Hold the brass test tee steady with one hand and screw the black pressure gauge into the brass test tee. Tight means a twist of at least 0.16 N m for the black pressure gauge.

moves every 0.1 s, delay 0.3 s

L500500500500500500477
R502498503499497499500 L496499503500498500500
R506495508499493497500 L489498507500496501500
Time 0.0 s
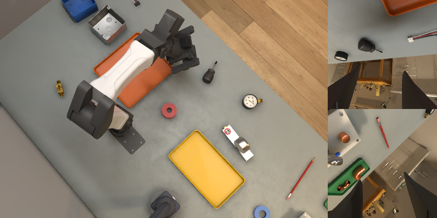C577 R620764224520559578441444558075 L519767356564576512483499598075

R511489519497487494500 L477496515499491502500
R516484532496479491500 L464492525499485503500
R517481546495472489500 L451489531500480504500
R517482557494468487500 L441490533500477504500
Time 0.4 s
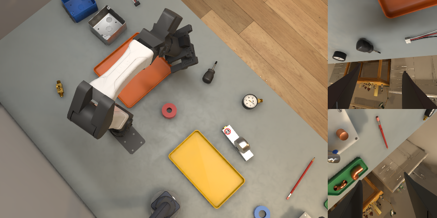C577 R621763226517559579436446554075 L517767357563577514479499598075

R512487566495465486500 L432492528498475505500
R507493570496465486500 L428492523497474505500
R499500571497466487500 L426495514497474505500
R491504571497468487500 L425498506496473505500
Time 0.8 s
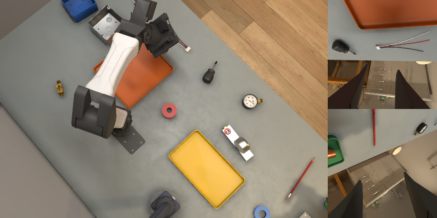C577 R628756245496563578412461528075 L497765368553580529453499588052

R482504569498469487500 L425500497495473504500
R476503567500470488500 L426499491495473504500
R469503565501470489500 L427500483495473503500
R462504562501471489500 L430501475494473503500
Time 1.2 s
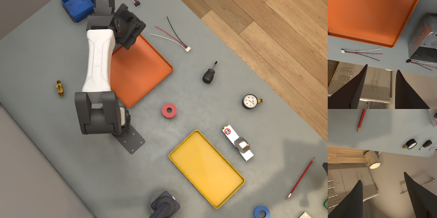C577 R627755273475568569403478486075 L469763373535584541424499565052

R456507557501473490500 L434502468493473502500
R451513554501474490500 L435501462493473501500
R448519549502474491500 L440503456493473501500
R446525544502474491500 L446506449493472500500
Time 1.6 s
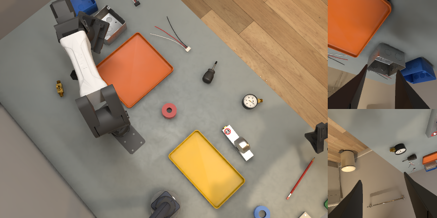C577 R614755298460571558414494449075 L441763366515588545406499533052

R447529538502476492500 L454510447493473500500
R451531533502479493500 L465516451494477499500
R457532526502483494500 L475524459495482498500
R469532519503488495500 L485528472496488498500
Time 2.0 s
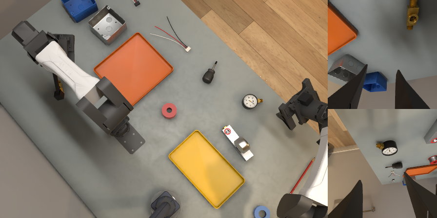C577 R594762316451574545437505423075 L418765348498592540400499496052

R479529511501493497500 L491527485497494498500
R489524506 L495522493498497499500
R495515503 L498515498
hold
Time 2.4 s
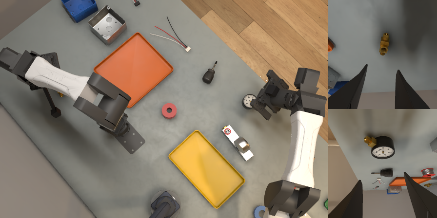C577 R579772325447576538454512412075 L409773335491593534403500474052

hold
hold
R499510499498499499500 L501508499
R498516499497498499500 L502513500498498499500
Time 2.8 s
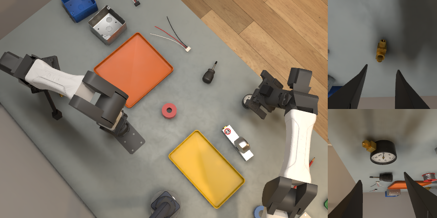C577 R577776326447576537455512411075 L408777335491594534404500473052

R496525499495498499500 L503519501
R495531499494497498500 L504522503498498499500
R494530500 L503522503498498499500
R495525501498498499500 L501520503
R496520501 L500517502
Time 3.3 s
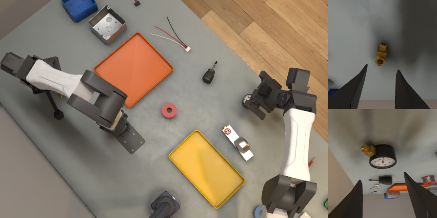C577 R577780326447577534457510411075 L409780335491594533404500472052

R498516501 L501513500
R498513499 L502508499
hold
hold
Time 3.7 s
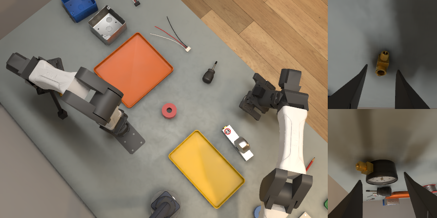C577 R575787326447579531459508409075 L409787336491594531405500470052

hold
R499509499498500499468 L501503500499500500460
hold
hold
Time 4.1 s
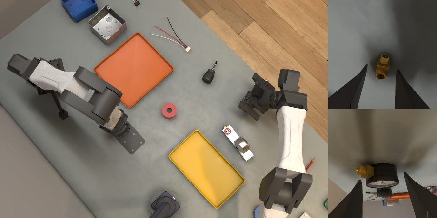C577 R575788326447579531459508409075 L409788336491594531405500470052

hold
hold
hold
hold
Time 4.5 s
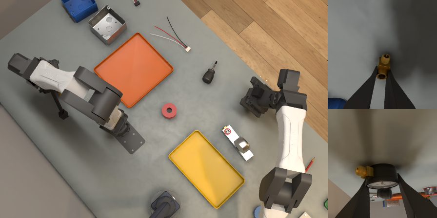C577 R575789326448579531459508409051 L409788336491594531404500471018

L501503499499500499490
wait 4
R500502498499500500500 L502498499
R501495498 L502492499
R502483497501499500500 L503482502
R505469497503500499500 L503471509501501501500
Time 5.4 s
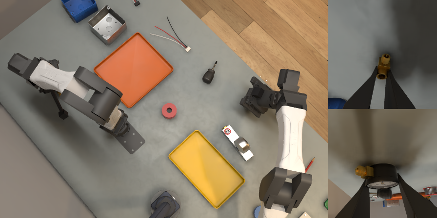C577 R575789326448579531458508409051 L409788336491594531404500471018

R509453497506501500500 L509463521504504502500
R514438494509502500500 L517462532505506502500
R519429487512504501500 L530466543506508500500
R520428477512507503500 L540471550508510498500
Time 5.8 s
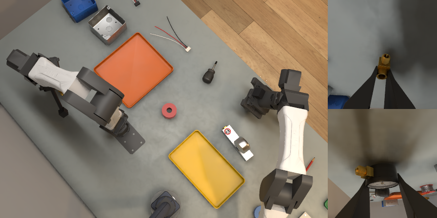C577 R576785324447580529458506409051 L412782337494595530404502472018

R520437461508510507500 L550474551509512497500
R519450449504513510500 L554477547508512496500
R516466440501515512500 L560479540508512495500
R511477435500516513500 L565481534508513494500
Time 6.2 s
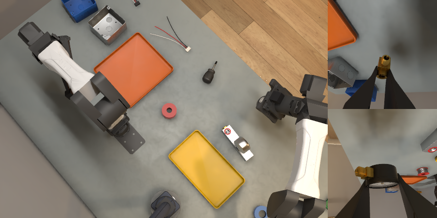C577 R583763317449575542451515414051 L424772354499593538401505484018

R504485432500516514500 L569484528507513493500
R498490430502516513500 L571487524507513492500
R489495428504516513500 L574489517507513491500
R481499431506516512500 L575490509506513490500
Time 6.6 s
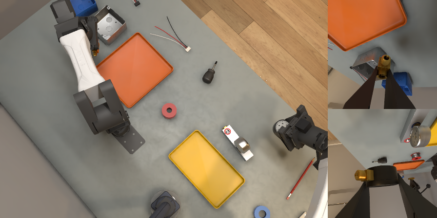C577 R590752294448567552433506426051 L447767368512589543401513501018

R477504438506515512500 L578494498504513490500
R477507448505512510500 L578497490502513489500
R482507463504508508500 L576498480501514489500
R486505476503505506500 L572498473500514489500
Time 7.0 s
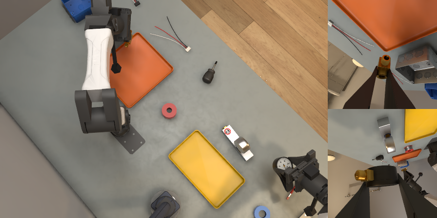C577 R587752266452557566418497443051 L475764374530584544405523520018

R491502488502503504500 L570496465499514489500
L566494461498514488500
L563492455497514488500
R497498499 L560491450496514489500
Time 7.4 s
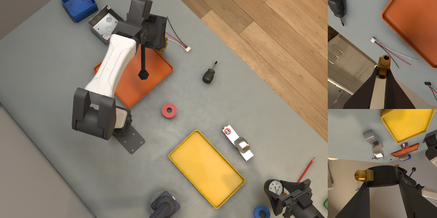C577 R581755253455551573412491453051 L504764365548580536414535536018

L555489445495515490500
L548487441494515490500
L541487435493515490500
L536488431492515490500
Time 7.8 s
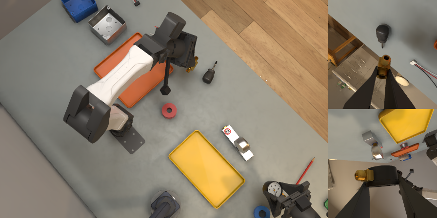C577 R581756252456551574412490453051 L525763350562575523425547547018

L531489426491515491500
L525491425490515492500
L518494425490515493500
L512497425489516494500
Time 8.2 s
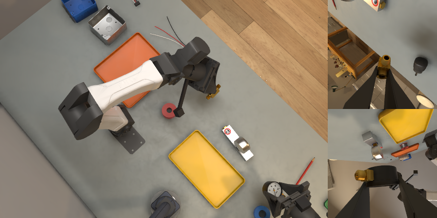C577 R581756252456551574412490454051 L543760322573569500443560556018

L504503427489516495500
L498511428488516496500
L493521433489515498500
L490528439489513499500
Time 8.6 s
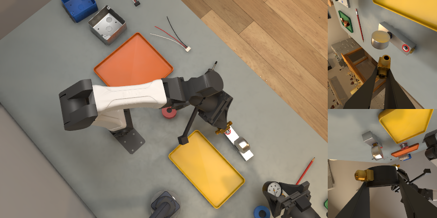C577 R581756252456551574412490454051 L549759293574563476459571557018

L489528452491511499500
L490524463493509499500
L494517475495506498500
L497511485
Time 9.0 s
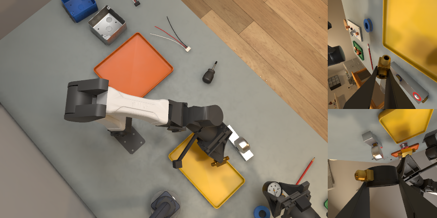C577 R581756252456551574412490454051 L546769269568557455469579553018

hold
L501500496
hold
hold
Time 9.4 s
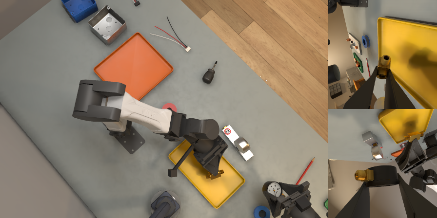C577 R581756252456551574412490454051 L543776261565555448473581552018

R497497501505500502500 L503503497499501496500
R497497501507500502500 L505509497499501494500
R498497501511501503500 L506516496499502493500
R498496502514501503500 L505518496499502492500
R499496502513501503500 L504517497500501493500
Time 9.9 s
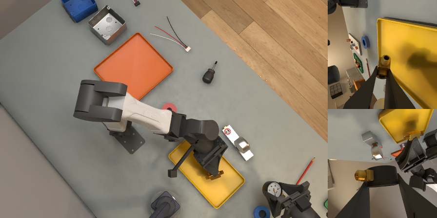C577 R581756252455551574412490454051 L543777261566555448473581552018

R498496502510500502500 L501513498500501495500
R499496501507499501500 L502508498
L501504498
L499505498
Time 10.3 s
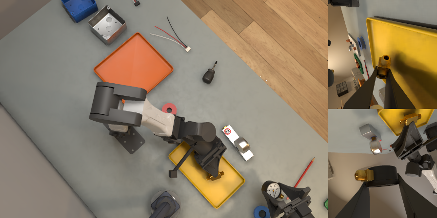C577 R580756252456539581411492455051 L544785260569550447480583552018

R498497501
hold
hold
L496504502500500501510
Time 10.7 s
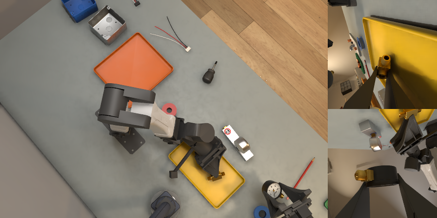C577 R581755252456535583411494455051 L545786260571547447483584552018

R498497501 L496503505
L494501509
L493498515
L492493520500500500500
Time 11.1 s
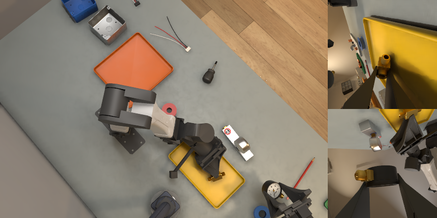C577 R580755252455535582411494454051 L545786260571546447484584551028

L492486521
L493477520
L495469516499499501500
L503457509498498501500
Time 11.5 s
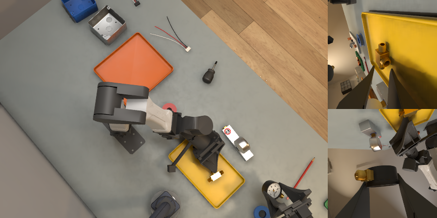C577 R580755252455535582411494454051 L544785266571547447483584551028

L513448503497496500500
L524446494495493499500
L533450486492490499500
L539457476490489500500
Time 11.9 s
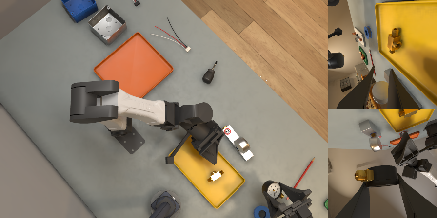C577 R580755252455535582411494454051 L543772271571547448481584550028

L542465472489489500500
L540475472490490500500
L534483476492493499500
L525490483495496499500
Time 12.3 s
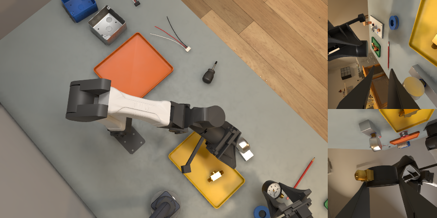C577 R580755252455535582411494454051 L556754265578541453475589538028

L517495489497498499500
L510497494
hold
hold
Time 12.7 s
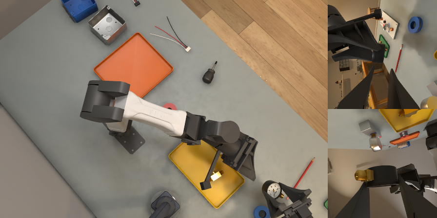C577 R580755252455535582411494455051 L567750258582538456472592527028

L509497496498499499528
L515498492
L522500489497498499500
L525502488496498499500
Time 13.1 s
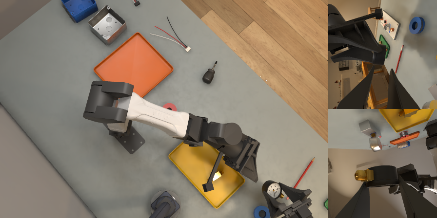C577 R580755252455535582411494454051 L568750257582537456472592527028

L527504487
L525505487
L521504489
L515503492
